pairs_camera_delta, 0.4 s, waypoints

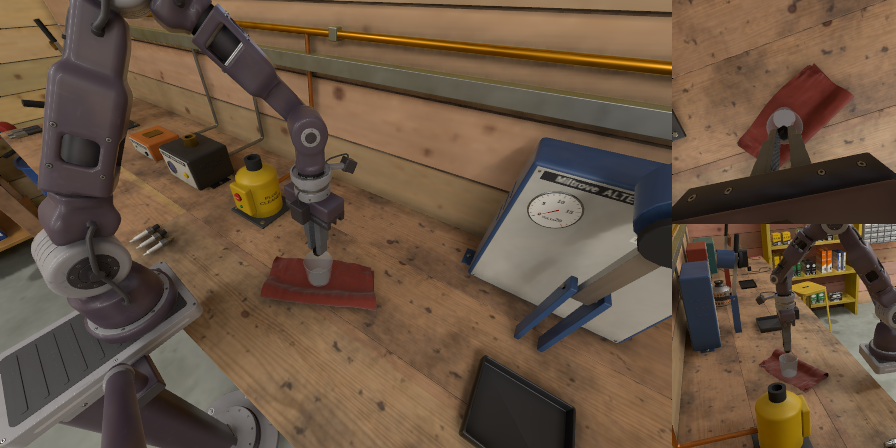R -40 46 550, 1 72 69, 75 45 -48, 15. Camera 531, 0 -73 -69

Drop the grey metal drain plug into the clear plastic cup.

position x=-1 y=+21 z=+19 grip=-5
